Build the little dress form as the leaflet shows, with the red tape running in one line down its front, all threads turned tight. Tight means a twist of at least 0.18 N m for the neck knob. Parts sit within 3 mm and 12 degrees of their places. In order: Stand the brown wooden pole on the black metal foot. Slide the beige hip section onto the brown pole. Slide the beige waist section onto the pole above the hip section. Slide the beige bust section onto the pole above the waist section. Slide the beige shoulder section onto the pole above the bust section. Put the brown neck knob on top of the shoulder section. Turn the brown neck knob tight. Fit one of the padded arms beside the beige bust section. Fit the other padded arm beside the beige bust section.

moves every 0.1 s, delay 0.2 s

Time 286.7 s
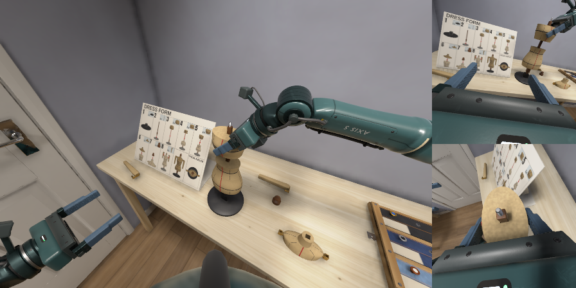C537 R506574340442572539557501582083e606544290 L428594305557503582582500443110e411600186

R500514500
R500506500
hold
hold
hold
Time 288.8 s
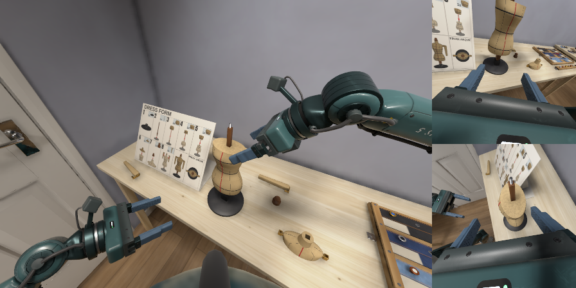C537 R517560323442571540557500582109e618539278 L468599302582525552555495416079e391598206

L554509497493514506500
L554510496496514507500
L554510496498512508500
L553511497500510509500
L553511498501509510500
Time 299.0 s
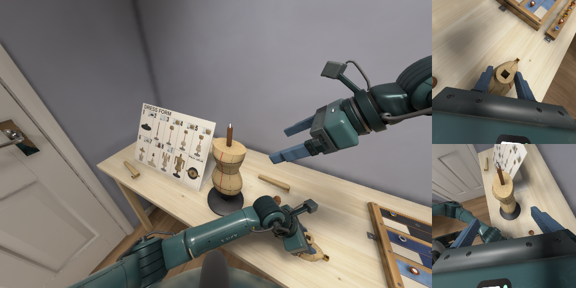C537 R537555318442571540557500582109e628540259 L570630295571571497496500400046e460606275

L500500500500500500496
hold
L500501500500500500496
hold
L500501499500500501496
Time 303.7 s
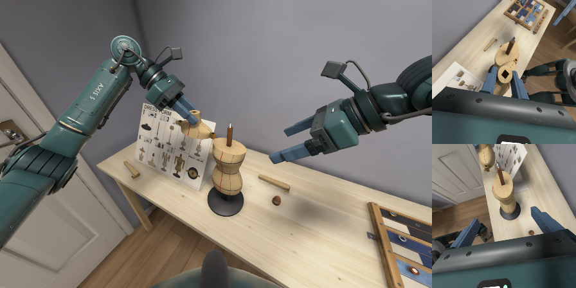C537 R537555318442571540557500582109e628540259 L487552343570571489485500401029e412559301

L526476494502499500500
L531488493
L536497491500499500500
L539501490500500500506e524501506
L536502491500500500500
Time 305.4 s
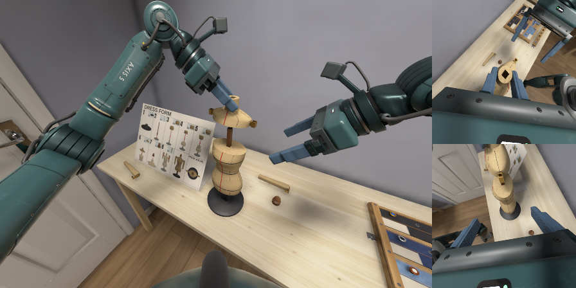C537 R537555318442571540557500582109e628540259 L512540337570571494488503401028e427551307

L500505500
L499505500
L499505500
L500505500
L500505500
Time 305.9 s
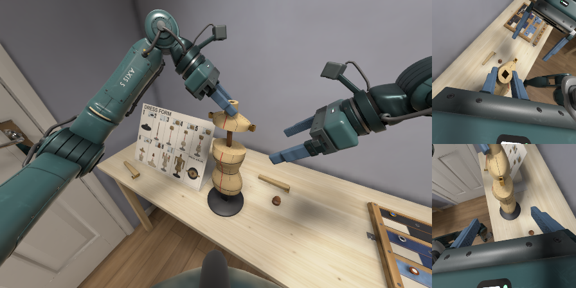C537 R537555318442571540557500582109e628540259 L511543337570571494488503401028e426553307

L500505500
L500506500
L500506500
L500506500
L500500500500500500500
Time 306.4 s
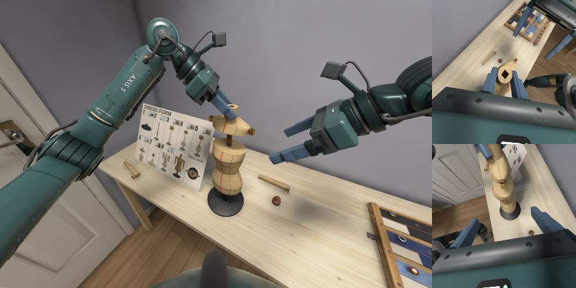C537 R537555318442571540557500582109e628540259 L512546337570571494488503401028e425555306

L500500500499500501506
L501499500499500501506
L501499500500500500506
L500499500500500500506
L499500500500500500506
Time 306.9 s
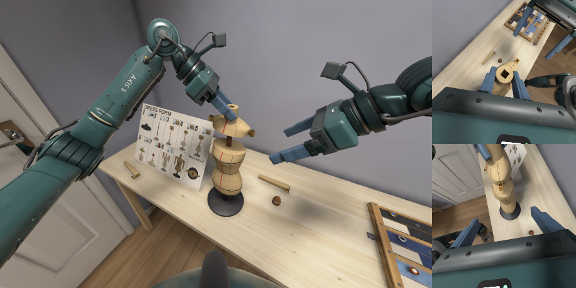C537 R537555318442571540557500582109e628540259 L512546337570571494489502401033e425555306

hold
L500500500500500500506
L500501500
L500503500
L500504500
L500504500
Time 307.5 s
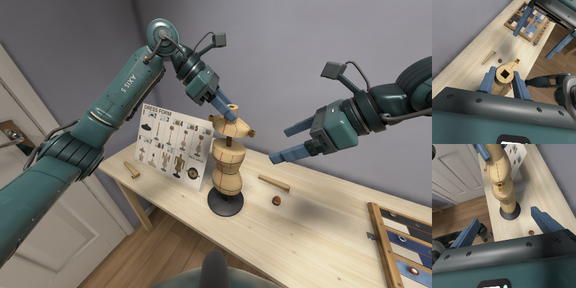C537 R537555318442571540557500582109e628540259 L512546337570571494489503401035e425555306

hold
L500501500500501500506
hold
hold
hold
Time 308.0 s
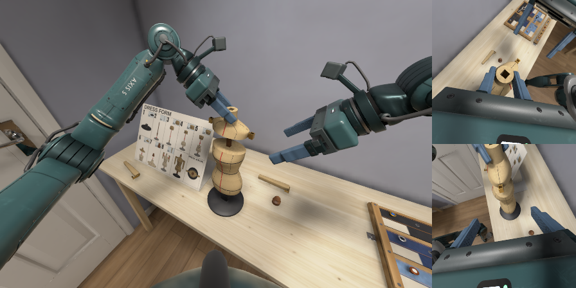C537 R537555318442571540557500582109e628540259 L512547337570571493488503401035e425556306

hold
L500515500
L500529499
L500530500
L499521500
L500514500
L500509500
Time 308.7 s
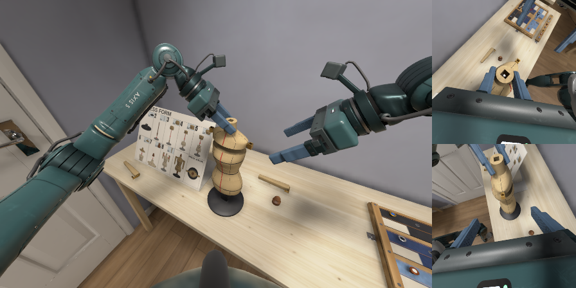C537 R537555318442571540557500582109e628540259 L512557337570571493488503401035e423562304

L500505500
L500502500500500501500
hold
L500501500
L500501500500500500512
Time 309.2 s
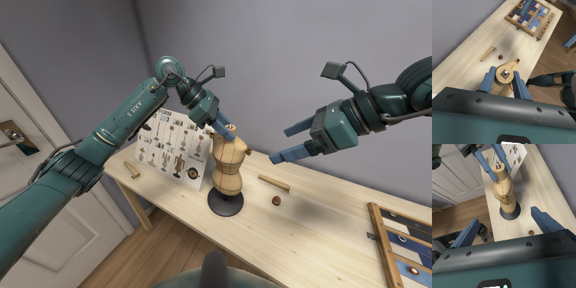C537 R537555318442571540557500582109e628540259 L512561337570571493488502401035e422564304

hold
hold
hold
R501502501500499499496 L498499500500500500509
R504515503499495495500 L489489501
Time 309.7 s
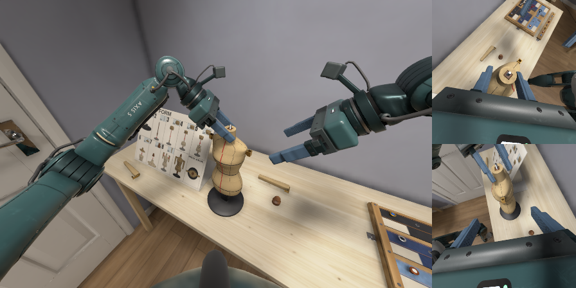C537 R537555318442571540557500582109e628540259 L512561337570571493488502401047e422564304

R508530505498490491496 L478479500500500500505
R511537507498488489500 L473478493
R511537507499488489496 L473484483
R512537507499488488500 L474491473
R512536507498488488496 L474497465500500500500
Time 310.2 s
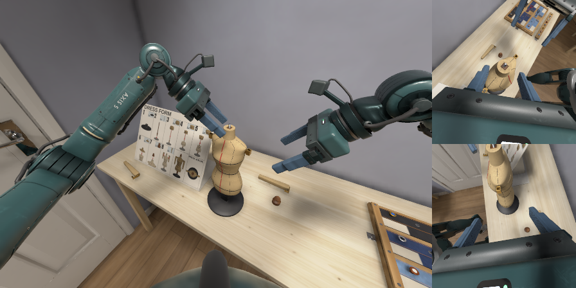C537 R540565320446578531546496589102e628543260 L504554335570571493488502401061e418561303

R512537507498488488500 L474499461
R512536507498488489496 L475500461
R512536507498488488500 L475500460
R512536508499488488496e493504513 L477499463e477506482
R512536508499488488500 L485500477e486504488
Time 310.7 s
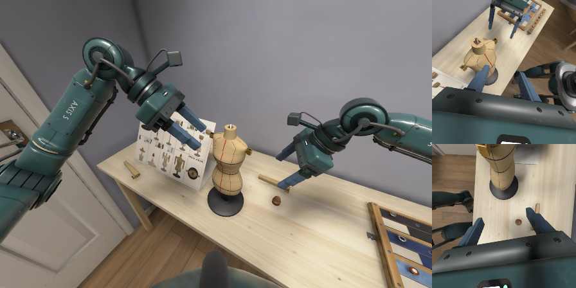C537 R547586324459590517523492597090e625547266 L490552317570571494488503401061e402565295

R512535508499488489496 Le496502496
R513536508498488489500 L500500500
R513536508498488488496
R512535508499488488500
R512535508499488488496
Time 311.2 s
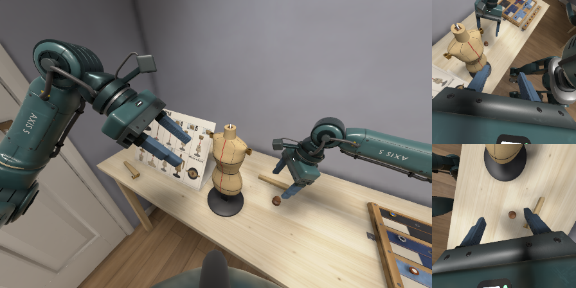C537 R553605328477597506499493600082e621550274 L483552307570571494488503401061e395566290

R513535509499488488500
R512532508499489489496
R507520505499493494500
R503507501499498498496
R501500500
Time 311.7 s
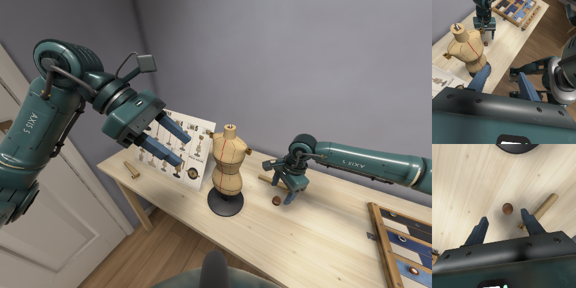C537 R560624332498600500475499597070e614556281 L483552307570571493488502401061e395566290

R500499500501500500496
hold
R500499500500500500500
hold
R500502501
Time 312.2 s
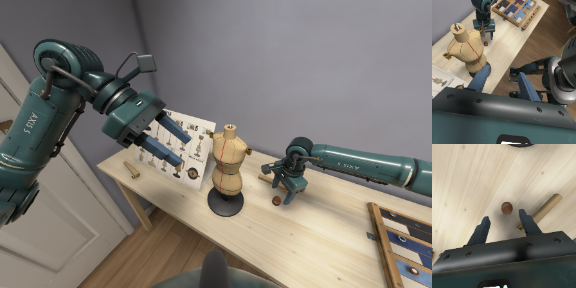C537 R561626333500600500473500596062e614556282 L483552307570571493488502401061e395566290

R501510504
R502519506500500500497
R502523505
R501523502
R500522501
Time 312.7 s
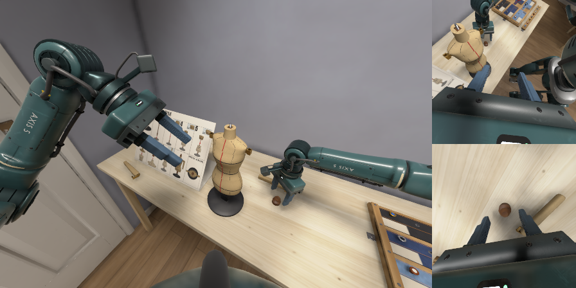C537 R562631334500600500473500596062e612558283 L483552307570571493488502401061e395566290

R500521500
R500513500
hold
R500500500
hold
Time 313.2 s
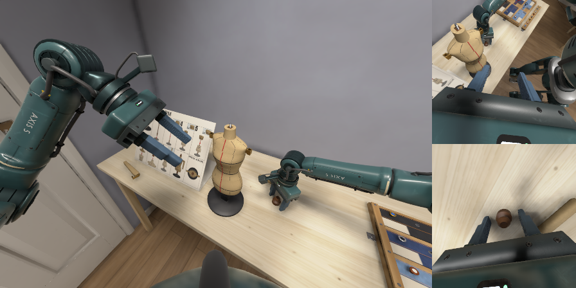C537 R562641335500600500473500596059e610563283 L483552307570571493488502401061e395567290

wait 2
R500501500
R500503500
R499505500
R499505500
R500500500
hold
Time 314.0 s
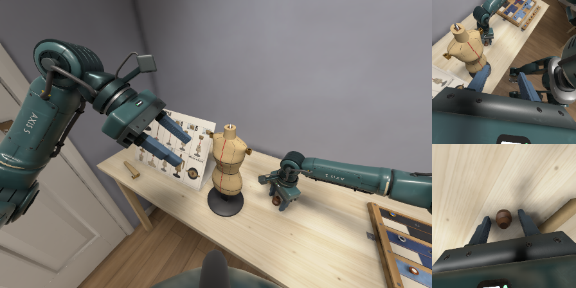C537 R562642335500600500473500596058e610563284 L483552307570571493488502401061e395567290

hold
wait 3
R499499500
R499497500500500500492
hold
R501499500500500500492
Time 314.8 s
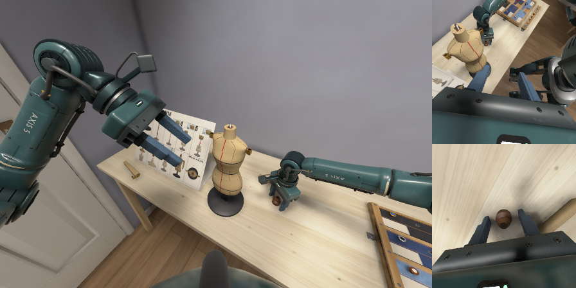C537 R562642335500600500473500596059e610563283 L483552307570571493488502401061e395566290

hold
R500500500500500500492
hold
R500500500500500500492
R500500500
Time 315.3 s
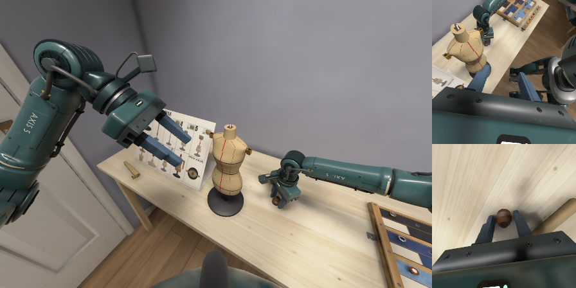C537 R562641335500600500473500596037e610563283 L483552307570571493488502401061e395566290

R500500500500500500492
hold
hold
hold
R500486500
R500471500
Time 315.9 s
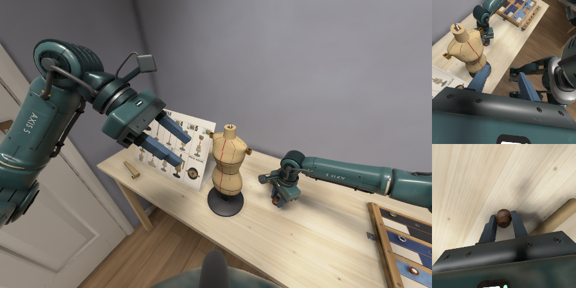C537 R562641335500600500473500596031e610563283 L483552307570571493488502401061e395566290

R498462499500496500500
R495461497500492500500
R492458496501488500500
R489456495501485501500
R488454495502483501500
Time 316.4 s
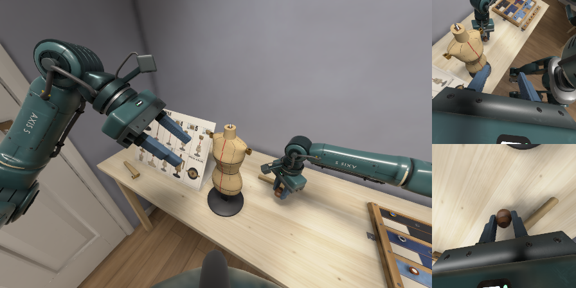C537 R560624334500600501466499594031e613557283 L483552307570571493488502401061e395566290

R488455495502482500500
R487455495501482500500
R487455495501483501500
R487456494501483501500e497480504 Le500500500
R488456494502483500500
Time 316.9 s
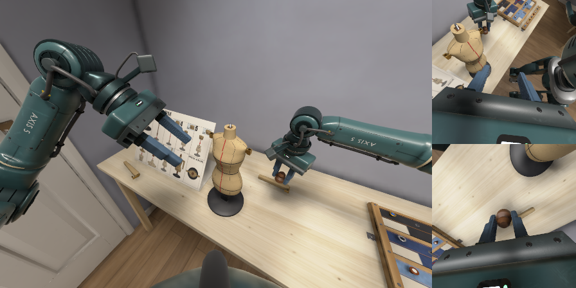C537 R553599331498600504437496578031e613548283 L483552307570571493488502401061e395567290

R487455495502483500500
R487455495501483501500
R487455495501482501500
R487456495502483500500
R486457497502483500500
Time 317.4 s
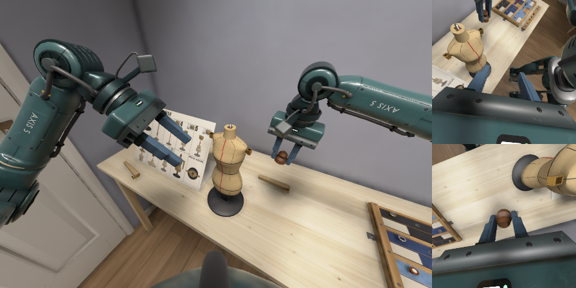C537 R546574328495600506416492554031e611538286 L483552307570571493488502401061e395567290

R484460499501483501500e487475506
R480465502501483501500e483472507
R476472506501485500500e478473509
R472481512499488498500e470475513
R468487517498490497500e462478516
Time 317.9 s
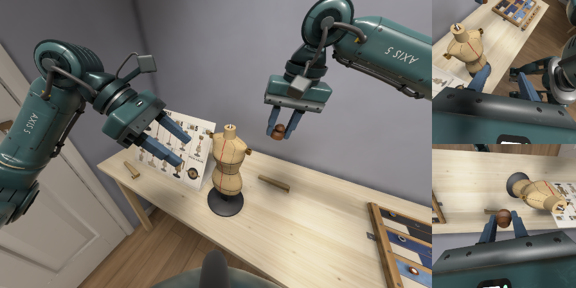C537 R537553327492599507403490523031e603526290 L483552307570571493488502401061e395567290

R463494521498491496500e456479516
R460498525498491496500e450484517
R459500527498492496500e446492517
R461502526498492496500
R475502516
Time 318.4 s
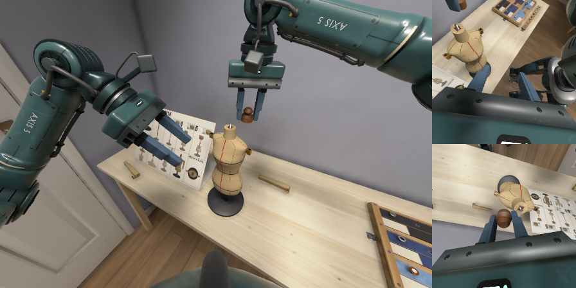C537 R518548338497600501400497505031e582515298 L483552307570571493488502401061e396567290

hold
R501501501
hold
R499501500500499500500
R500501498
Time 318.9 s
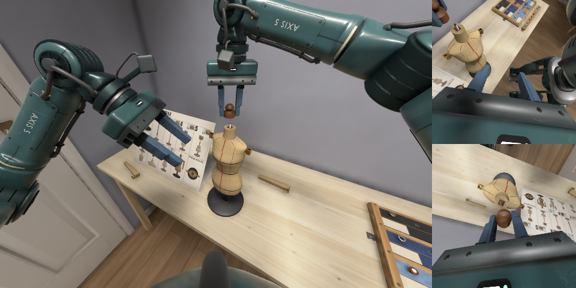C537 R509548344500600500400500500031e567514302 L483552307570571493488502401061e395567290

R501501496
R501501495
R501502495
R501502495
R501502495
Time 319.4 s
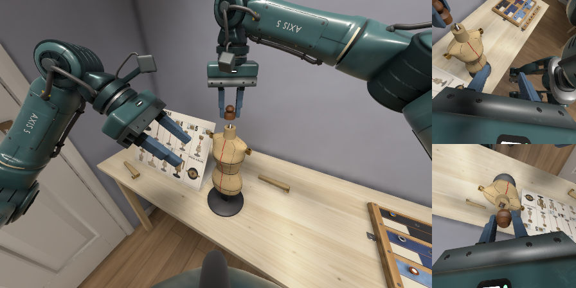C537 R509549342500600500400500499031e568514302 L483552307570571493488502401061e395567290

R501502495
R501502495
R501502495
R501503496
R501504498
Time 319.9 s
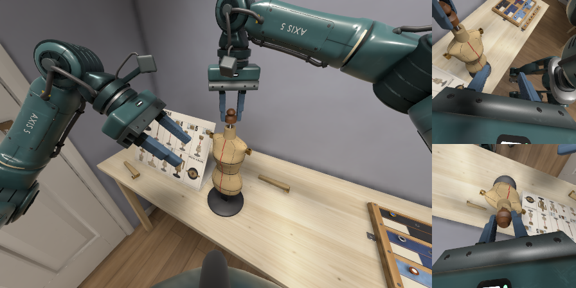C537 R510550339500600500400500499031e571515302 L483552307570571493488502401061e395567290

R500505499
R500505500
R500500500
R500500501
hold
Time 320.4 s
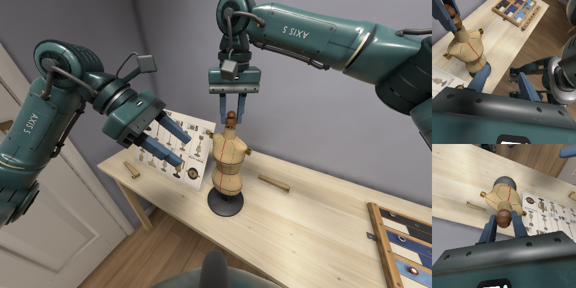C537 R510551339500600500400500499031e572516302 L483552307570571493488502401061e395567290

hold
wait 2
R499498499
R499497498
R499497498
hold
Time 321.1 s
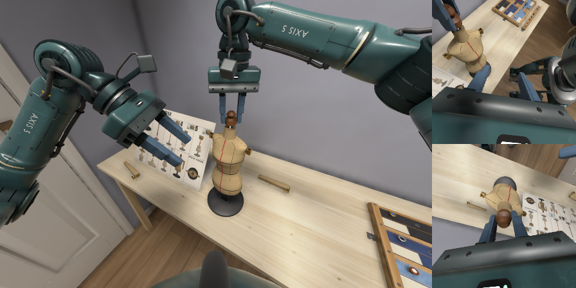C537 R510551338500600500400500499031e571515302 L483552307570571493488502401061e395567290

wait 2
R500501500
R500503500501500501500
R500505501
R500505501
R500506500
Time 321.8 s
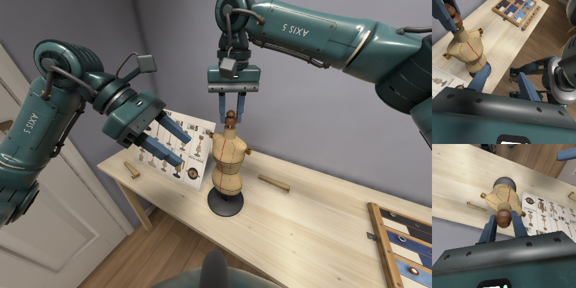C537 R509551338500600500400500499031e572515301 L483552307570571493488502401061e395567290

R500500500
hold
hold
hold
hold
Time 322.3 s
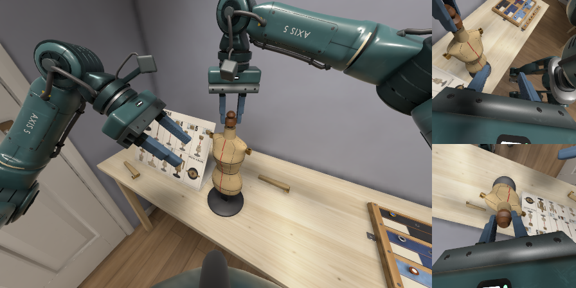C537 R510551338499600501400499499031e572515301 L483552307570571493488502401061e395567290

hold
R500498501500501499500
R499496501499501499500
R499497501
hold
hold
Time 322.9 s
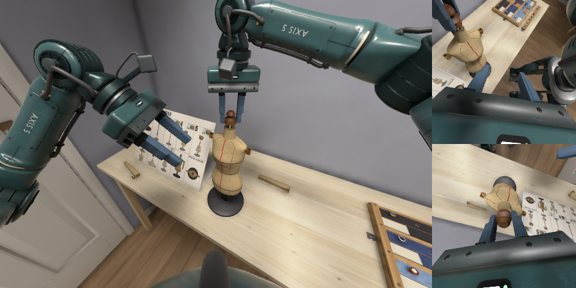C537 R509550338500600500400500500031e571515302 L483552307570571493488502401061e395567290

hold
R500501500
R500503500
R501505500
R501506500
R500506500
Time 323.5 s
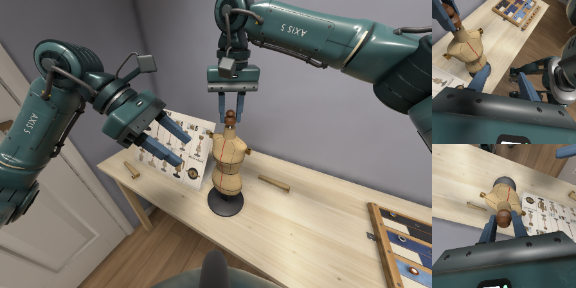C537 R509551338500600500400500500031e571515302 L483552307570571493488502401061e395567290

R500505500
R500504500
hold
hold
R500502501501522500490
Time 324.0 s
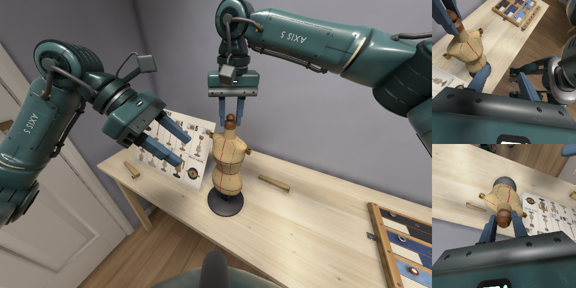C537 R509553339500600500400500500031e572517302 L483552307570571493488502401061e395567290

R500502501501545499500
R500502500500554499500
R500502500500556499500
R501502500501556499500e500490496
R501502500501554499500
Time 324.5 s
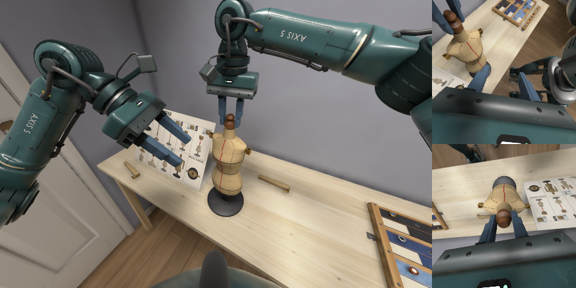C537 R509553339500600500413500550031e572515302 L483552307570571493488502401061e395567290

R501502500500541499500
R500502500500527500500
R500502500500520500500
R500502500500519499500
R500502500500519499500
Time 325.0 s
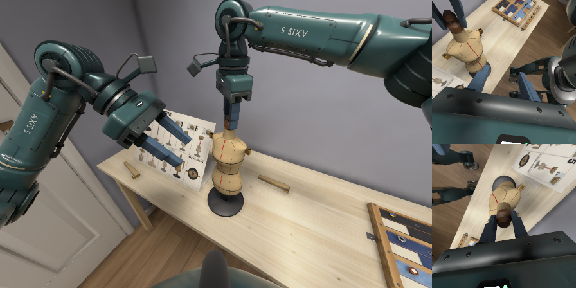C537 R509553339500600500476500597031e572512300 L483553307570571493488502401061e395567290

R501502500500521500500
R501502500500534499500e499493496
R500502500500548499500
R500502500501555499500
R501502501501556499500
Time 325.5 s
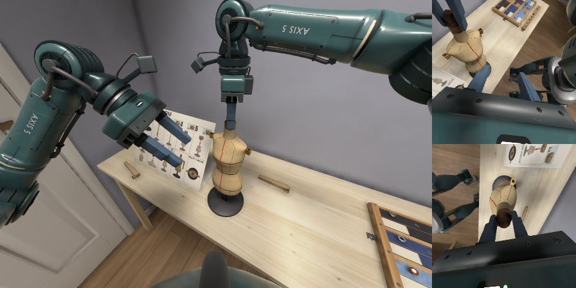C537 R509553339500600499519501598031e571509299 L483553307570571493488502401061e395567290

R501502501501555499500
R501502501501555498500e496488493
R500502500501556498500
R501502500501557498500
R501502500501555498500
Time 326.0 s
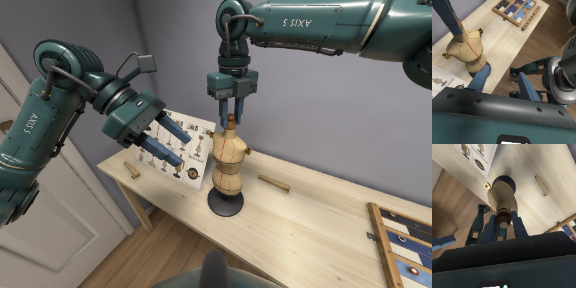C537 R509553339499600499593501536031e570504296 L483552307570571493488502401061e395567290

R501502501500555498500
R501502500500556498500e493487492
R501502500500556498500
R501503500500556498500
R501503500500556498500
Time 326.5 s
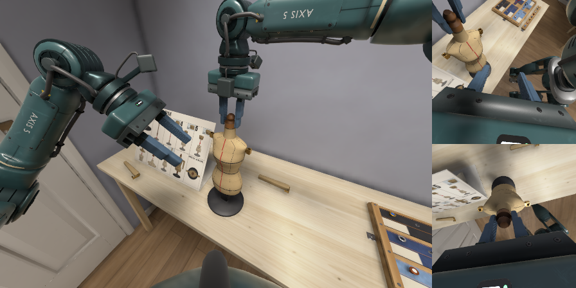C537 R509553339499600499578501438031e568498293 L483552307570571493488502401061e395566290

R501503500500555499500
R501503500500552499511
R501503500500533499500e492491493
hold
hold
